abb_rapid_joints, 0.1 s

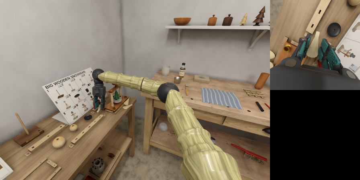R joints 91 35 92 72 103 95 -100, 886 -192 890, -17 16 -97, 67 74 1, 34. Torso joints 540. Base. Head -31 28. Camera 129 -47 1416, 76 -45 -48, -51 -86 0
MoveAbsJ [90.7,34.7,92.1,71.7,102.9,94.5,-100.2], vmax, fine, tool0;
g_MoveTo 34.5;
Set_torso [540.1];
Set_base [0.0,0.0,0.0];
Set_head [-30.8,28.4];

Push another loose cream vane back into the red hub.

MoveAbsJ [92.6,36.7,92.6,75.5,103.0,93.1,-92.5], vmax, fine, tool0;
g_MoveTo 1.0;
Set_base [-0.2,0.0,0.0];
Set_head [-30.7,28.5];
